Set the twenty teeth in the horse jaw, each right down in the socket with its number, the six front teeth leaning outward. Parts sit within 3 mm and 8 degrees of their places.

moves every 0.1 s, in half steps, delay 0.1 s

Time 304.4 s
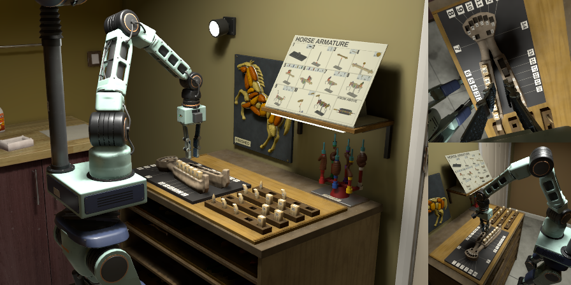C516 R484656766502600501580498560023e427534721

R601500463500470500500
R599500462500470500500
R599500462501470498500
R598500464499470497500
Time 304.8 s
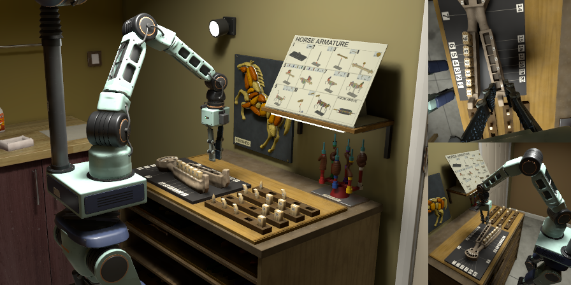C516 R506656758501600501565499576023e441537722

R598500464498470499500
R600504465500470500500
R599508462501470498500
R591520465501474498500
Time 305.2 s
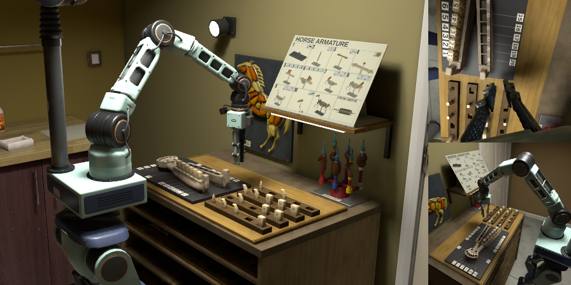C516 R528656750501600500546500589023e456543721

R579532472500478500500
R554544482500486500500
R527548491501494498500
R508536497
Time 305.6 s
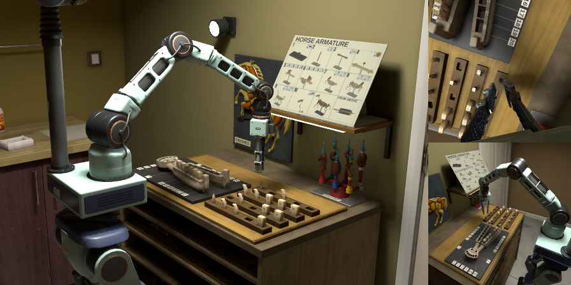C516 R544663743500600500530500595023e470552720

R501522498
R500512500
hold
hold
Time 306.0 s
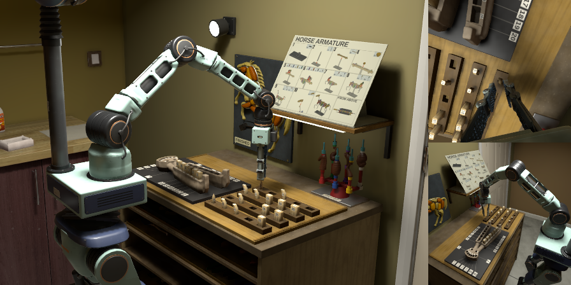C516 R546669743501600500530500595023e472554720

hold
R500510500e498506508
R499522502
R501532503
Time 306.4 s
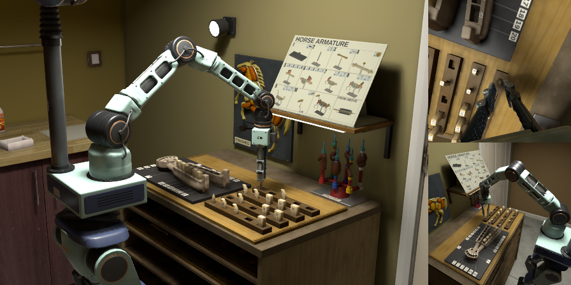C516 R545670743501600500530499595023e472555721

R502534501
R502526501
R500516500
hold
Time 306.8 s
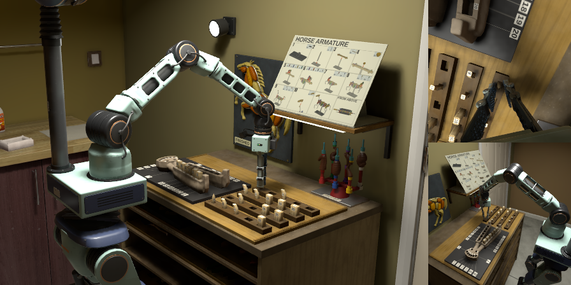C516 R546676743501600500530500595023e474558723

R500502500
hold
R499500502500500500477
hold
hold
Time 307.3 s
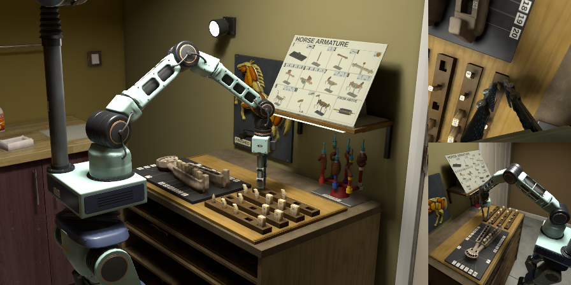C516 R546677743501600500530500595021e474559723

hold
hold
hold
hold
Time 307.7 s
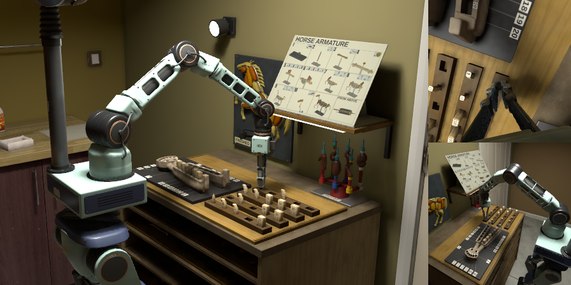C516 R546677743501600500530500595010e474559723

hold
R500486500
R500466500
R497436501
R491414504
